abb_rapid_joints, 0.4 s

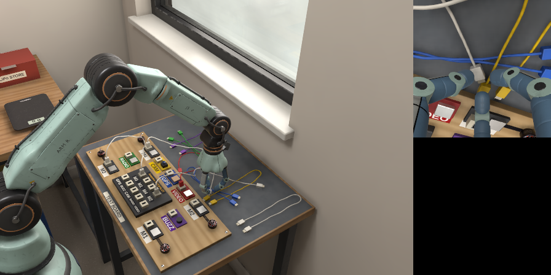R joints 24 35 89 2 51 90, 463 -228 33, -8 -1 -100, -44 -90 4, 21, tips 0 -19 146, 16 9 147, -16 9 146. Torso joints 228. Base. Camera -279 -744 934, 64 46 -61, 58 -81 0
MoveAbsJ [24.1,35.1,89.3,2.3,50.6,90.5], vmax, fine, tool0;
g_MoveTo 21.2;
Set_thumb [0.0,-18.8,146.4];
Set_index [16.2,9.3,146.6];
Set_middle [-15.9,9.4,146.4];
Set_torso [227.5];
Set_base [0.0,0.0,0.0];

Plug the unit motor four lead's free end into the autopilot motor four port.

MoveAbsJ [23.7,35.2,89.4,1.8,50.2,86.8], vmax, fine, tool0;
Set_thumb [0.0,-19.5,146.8];
Set_index [16.8,9.4,146.7];
Set_middle [-16.2,9.4,146.6];
